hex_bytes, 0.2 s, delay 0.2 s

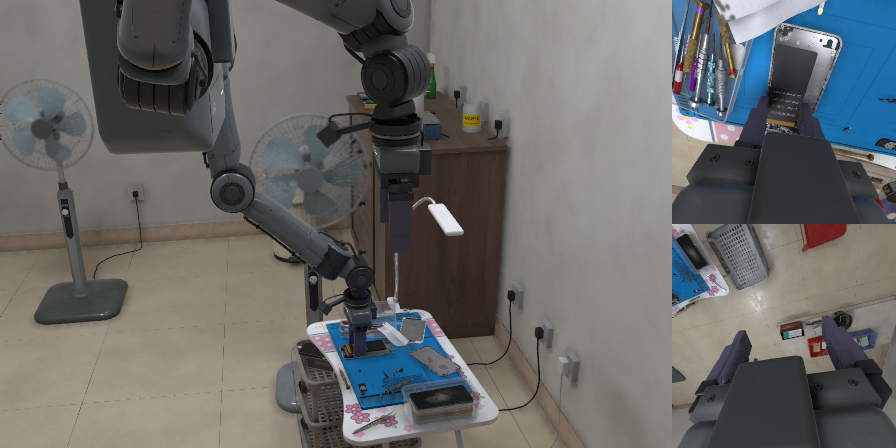R 71 375 916, 0 100 0, 5 0 -100, 94. L 30 962 1581, -1 100 7, 21 8 -97, 40. Base. Camera 1480, -1 37 93, 100 2 0

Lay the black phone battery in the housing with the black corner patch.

8008008008008008000008008008008008008006A2800800800
